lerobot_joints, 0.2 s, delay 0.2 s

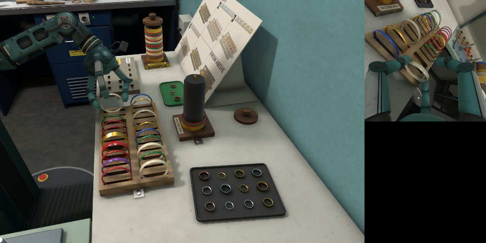R joints -23 -14 122 -39 -71 150, 386 -73 896, 21 -79 -57, -87 -42 26, 65, tips 0 -45 152, 29 17 151, -38 22 152. Torso joints 706. Base. Camera 536 -700 1325, 7 76 -64, 100 -8 1
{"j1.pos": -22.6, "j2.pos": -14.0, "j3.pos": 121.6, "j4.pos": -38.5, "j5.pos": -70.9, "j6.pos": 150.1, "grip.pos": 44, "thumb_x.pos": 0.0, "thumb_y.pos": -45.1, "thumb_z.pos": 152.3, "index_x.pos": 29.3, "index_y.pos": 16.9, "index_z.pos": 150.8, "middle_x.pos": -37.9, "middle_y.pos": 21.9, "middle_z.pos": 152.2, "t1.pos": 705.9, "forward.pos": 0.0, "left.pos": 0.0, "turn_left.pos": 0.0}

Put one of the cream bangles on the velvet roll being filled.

{"j1.pos": -6.5, "j2.pos": -4.6, "j3.pos": 138.7, "j4.pos": -14.9, "j5.pos": -89.4, "j6.pos": 137.3, "grip.pos": 34, "thumb_x.pos": 0.0, "thumb_y.pos": -36.8, "thumb_z.pos": 151.3, "index_x.pos": 28.2, "index_y.pos": 15.7, "index_z.pos": 150.8, "middle_x.pos": -28.3, "middle_y.pos": 16.1, "middle_z.pos": 150.5, "t1.pos": 705.8, "forward.pos": 0.0, "left.pos": 0.0, "turn_left.pos": 0.0}
